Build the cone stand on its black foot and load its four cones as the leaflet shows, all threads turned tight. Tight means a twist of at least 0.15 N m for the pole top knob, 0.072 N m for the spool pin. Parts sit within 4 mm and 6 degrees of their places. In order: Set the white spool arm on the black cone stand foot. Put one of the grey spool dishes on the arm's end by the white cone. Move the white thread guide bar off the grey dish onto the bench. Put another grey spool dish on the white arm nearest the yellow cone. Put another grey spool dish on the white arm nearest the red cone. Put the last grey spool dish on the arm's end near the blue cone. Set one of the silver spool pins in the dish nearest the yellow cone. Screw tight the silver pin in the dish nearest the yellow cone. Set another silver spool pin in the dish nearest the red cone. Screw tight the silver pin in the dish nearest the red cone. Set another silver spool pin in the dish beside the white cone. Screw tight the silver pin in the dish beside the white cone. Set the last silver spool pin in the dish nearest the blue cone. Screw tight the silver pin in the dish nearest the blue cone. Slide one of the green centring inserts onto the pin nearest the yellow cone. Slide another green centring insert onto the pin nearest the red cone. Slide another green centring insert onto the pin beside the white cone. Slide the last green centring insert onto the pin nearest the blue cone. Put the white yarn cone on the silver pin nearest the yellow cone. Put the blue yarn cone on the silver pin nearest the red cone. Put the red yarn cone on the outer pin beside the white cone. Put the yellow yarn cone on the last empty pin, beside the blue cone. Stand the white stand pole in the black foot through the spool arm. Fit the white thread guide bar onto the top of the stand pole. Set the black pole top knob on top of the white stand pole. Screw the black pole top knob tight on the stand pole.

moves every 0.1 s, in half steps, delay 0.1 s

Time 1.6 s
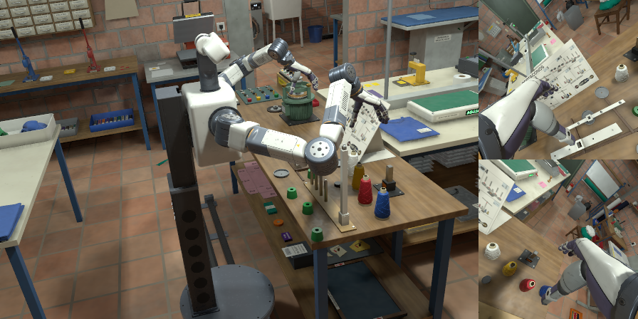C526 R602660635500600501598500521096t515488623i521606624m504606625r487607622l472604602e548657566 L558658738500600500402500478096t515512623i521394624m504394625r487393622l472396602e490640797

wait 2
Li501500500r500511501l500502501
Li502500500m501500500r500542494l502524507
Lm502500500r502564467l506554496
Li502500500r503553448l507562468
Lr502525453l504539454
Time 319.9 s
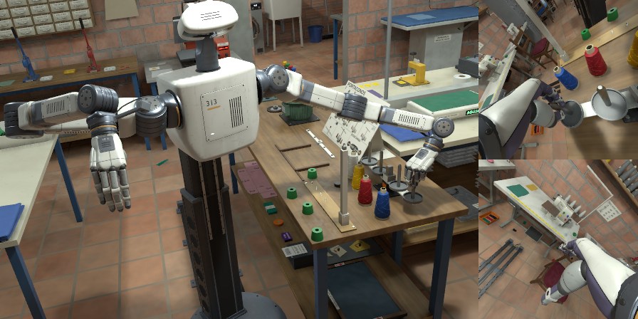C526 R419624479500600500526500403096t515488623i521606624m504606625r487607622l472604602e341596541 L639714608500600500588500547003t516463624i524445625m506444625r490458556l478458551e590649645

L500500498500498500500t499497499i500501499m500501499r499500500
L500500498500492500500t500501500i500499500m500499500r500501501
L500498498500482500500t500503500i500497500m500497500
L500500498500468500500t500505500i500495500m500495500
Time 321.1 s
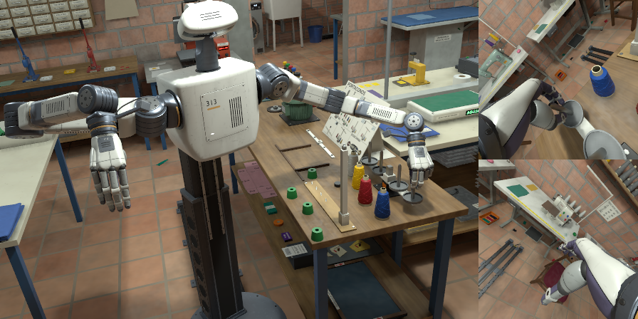C526 R419624478500600500526500403096t515488623i521606624m504606625r487607622l472604602e341596541 L639714608499600501489499599015t515469624i523438625m506438625r490460562l478460555e572649677

L498500498498402498500r500500502e436546526
L500500500498404498500r500500502l500500502e435572502
L502500500500404500500r500500502
L502500500500398500500r500500502e452582462
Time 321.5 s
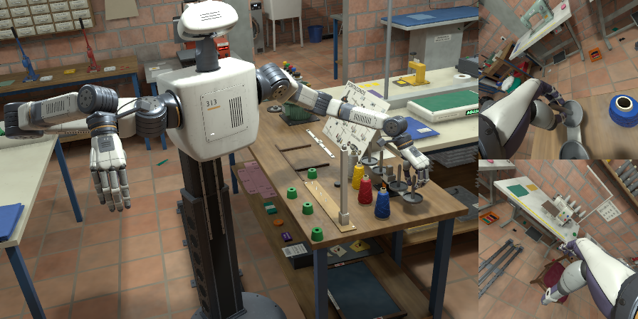C526 R419624478500600500526500403096t515488623i521606624m504606625r487607622l472604602e341596541 L639714608500600500431500572015t515469624i524438625m506438625r490460564l479462558e561659680

L502502498500390500500l500499501
L500502498500386500500
L500500498502386500500
L500502500502386502500
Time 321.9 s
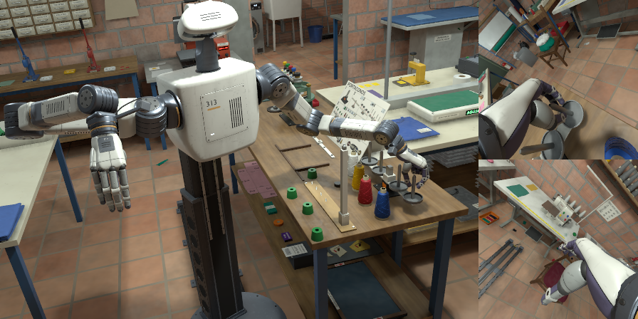C526 R419624478500600500526500403096t515488623i521606624m504606625r487607622l472604602e341597541 L639714608500600499400500508015t515469624i524438625m506438625r490460566l478461559e554676666

L500502498502400502500
L500502498502438502500
L498502498502474502500
hold
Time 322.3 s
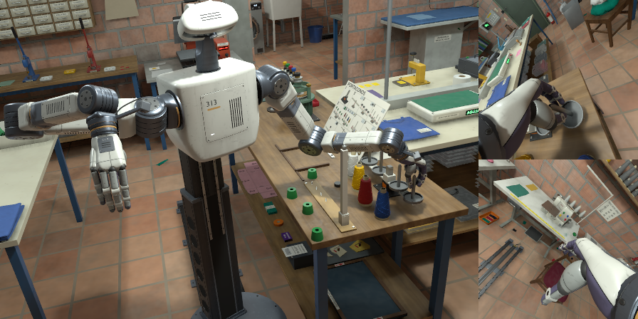C526 R419624478500600500526500403096t515488623i521606624m504606625r487607622l472604602e341597541 L639714608500600500411500454015t515469624i524438625m506438625r490460566l478461559e555682651

hold
L500500500
hold
L502500500500502500500t500495500i500504500m500505500
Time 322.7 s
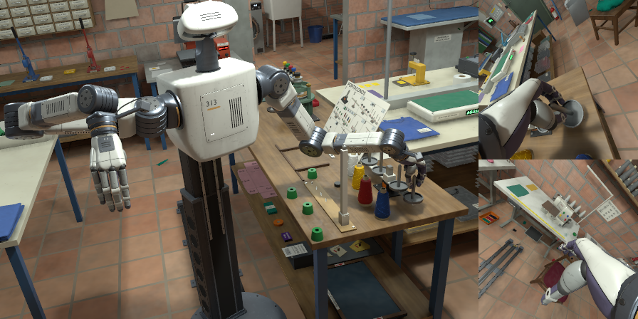C526 R419624478500600500526500403096t515488623i521606624m504606625r487607622l472604602e341597541 L639714608500600500412500453015t515469624i524438625m506438625r490460566l478461559e555682651

L500500500500504500500
L500500502500508500500t500495500i500504500m500505500
L500500500500508500500t500501500i500505500m500505500
L500500500500510500500m500501500
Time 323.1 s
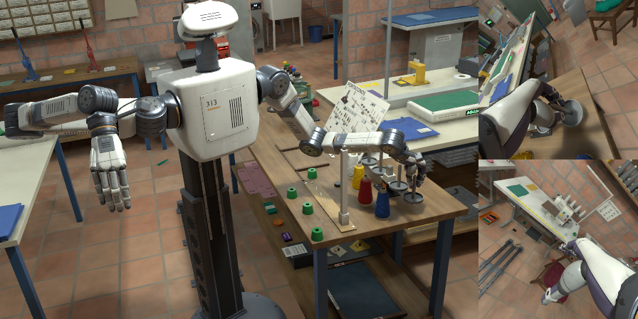C526 R419624478500600500526500403096t515488623i521606624m504606625r487607622l472604602e341597541 L639714608500600500410500456007t516465625i524442625m506442626r490460566l478461559e555682652

L500502500500508500500t500499499i500501500m500501499
L500502500500512500500t500491498i499501499m500502499r500500499l501500499
L500502500500518500500t501487496i498503498m500505497r500500497l501500497e500490524
L500500500500534500500t501487496i498505498m500506497
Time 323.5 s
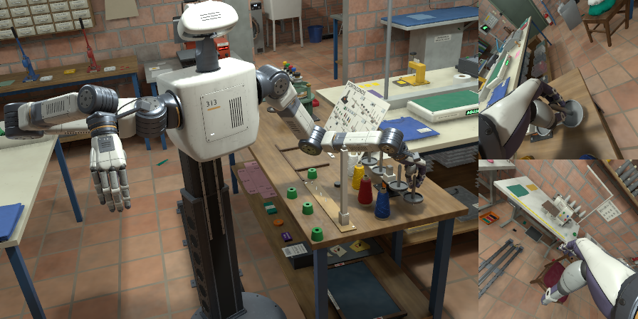C526 R419624478500600500526500403096t515488623i521606624m504606625r487607622l472604602e341597541 L639714608500600500407500463006t515464624i524443625m506444625r490460565l479461559e555681655

L500500500500564500500i499506498r500500497
L500500500500592500500r500500497l500500498
L500500500498606500500t500488496m500506497l500500498
L500500500498608500500t500486496i498507498m499507497r500500497l500499498
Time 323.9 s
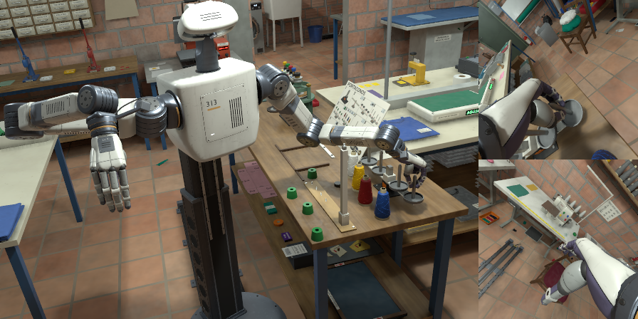C526 R419624478500600500526500403096t515488623i521606624m504606625r487607622l472604602e341597541 L639715608500600501400500508004t516463624i524444625m506444625r491460561l479461556e555673670

L500498500498606500500t500484494i498508497m499508496r500500497l501499498
L500498498500600500500l500499498
L502500500500596500500m500507497r500499498l500499498
L502500500498594500500l500500498
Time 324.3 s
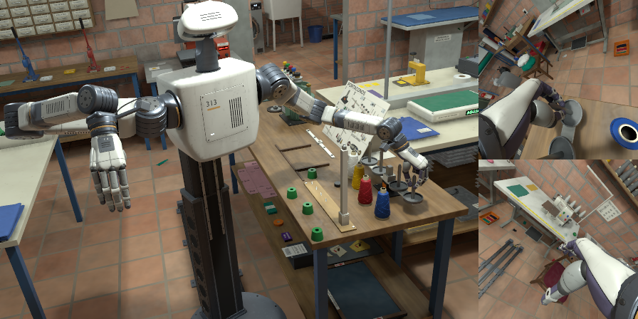C526 R419624478500600500526500403096t515488623i521606624m504606625r487607622l472604602e341597541 L638715608500600501429499571003t516463624i523444625m505445625r491460558l479460553e563656681

L502500500498596500500
L500500498498600500500i499507497r499499499l500499499
L500500498500604500500
L500500498500608500500
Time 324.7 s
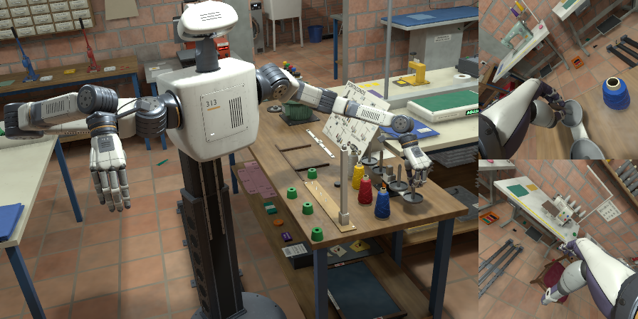C526 R419624478500600500526500403096t515488623i521606624m504606625r487607622l472604602e341597541 L639715608500600500487500599003t516463624i524444625m506445625r490459557l479459551e574651675

L502498498500610500500t499485495r500499499
L500498498500610502500
L500498498500610502500
L500500498500610502500
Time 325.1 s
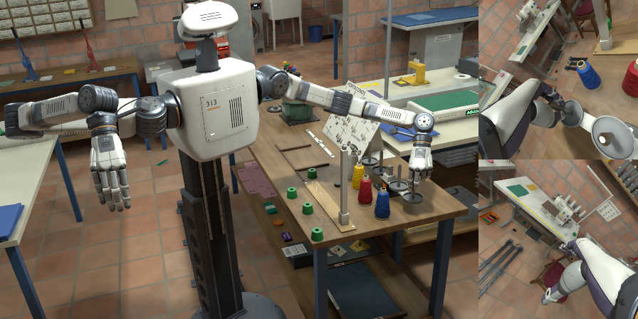C526 R419624478500600500526500403096t515488623i521606624m504606625r487607622l472604602e341597541 L639715608501600500548500588003t516463624i524444625m506445625r490458556l478458551e583650662

L498498498500588502500
L498498498502552502500
hold
hold
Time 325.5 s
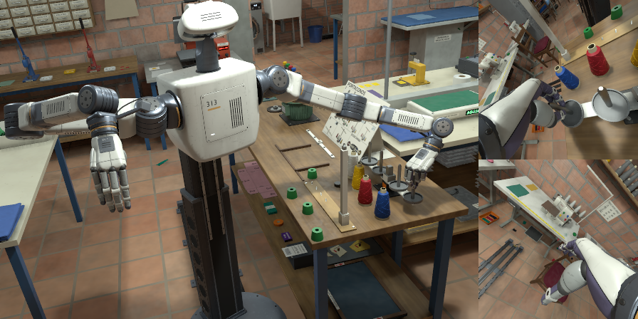C526 R419624478500600500526500403096t515488623i521606624m504606625r487607622l472604602e341597541 L639714608500600499588500547003t516463624i524444625m506445625r490458556l478458551e590649645

Lt498488496i498506498m500506497r500499499
hold
hold
L500500500500496500500t499493498i499503499m500503499
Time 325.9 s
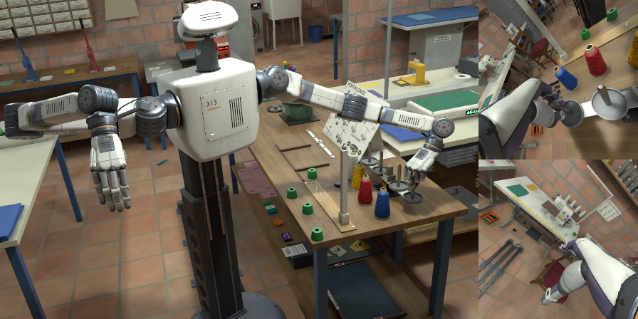C526 R419624478500600500526500403096t515488623i521606624m504606625r487607622l472604602e341597541 L639714608500600500589500546003t516463624i524444625m506445625r490457556l478458551e590649645

L500500500500492500500t500499500i500501500m500501500r500501500
L500498500500484500500t500502500i500498500m500498500
L498500500500472500500t500504500i501496500m500496500
L500500500500442500500
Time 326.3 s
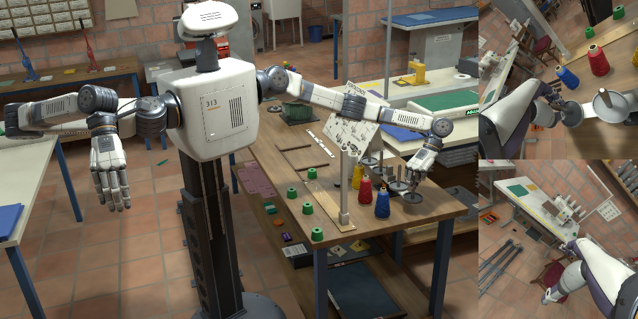C526 R419624478500600500526500403096t515488623i521606624m504606625r487607622l472604602e341597541 L639714608500600500583500555008t516466625i524442625m506443625r490458556l478458551e589649648

L500500500500414500500i500497500m500497500
L500500502500398500500t500501500i500499500m500497500r500501502l500501501
L498500502498394500500t500501500r500501506l501502503
L500498500498392500500i500499500r500501505l500501503
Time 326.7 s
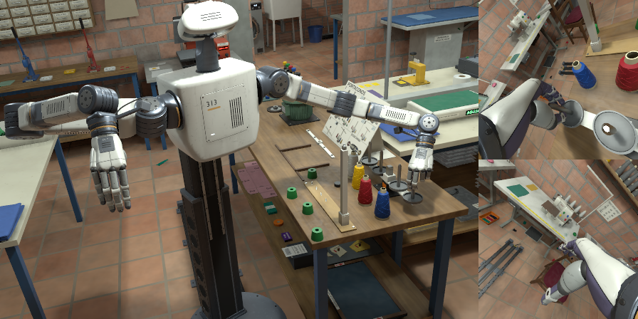C526 R419624478500600500526500403096t515488623i521606624m504606625r487607622l472604602e341597541 L639715608500600501536499593013t516468624i524439625m506439625r490459558l478459552e581650665

L500498500500390500500l500501505
L500500500500392498500r500500502l500501504
L498500500500398498500r500500502l501501504e441510554
L498500498498402498500e434548527
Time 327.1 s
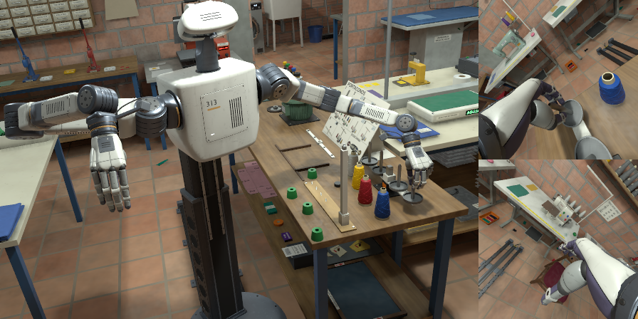C526 R419624478500600500526500403096t515488623i521606624m504606625r487607622l472604602e341597541 L639715608500600501466499594015t516468624i524438625m506438625r490459562l478461558e570650680

L500500498498404498500m500499500r500500502l500500502e433572502
L502500498500402500500r500500502e440580483
L502498500500398500500l500500501
L502502500500392500500r500500502
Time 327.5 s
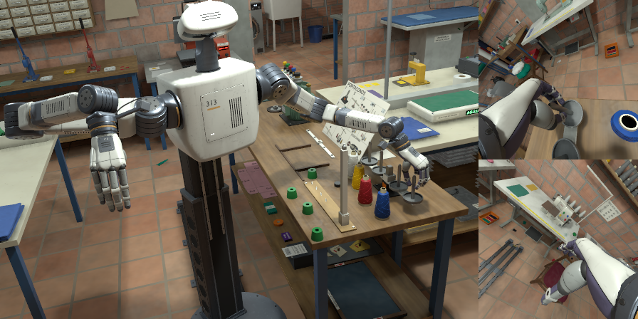C526 R419624478500600500526500403096t515488623i521606624m504606625r487607622l472604602e341597541 L639714608500600500421500561015t516468624i524438625m506438625r490459564l478461559e560660679

L500502500500388500500
L500502498502388500500
L500500498502386502500
L500502498502396502500
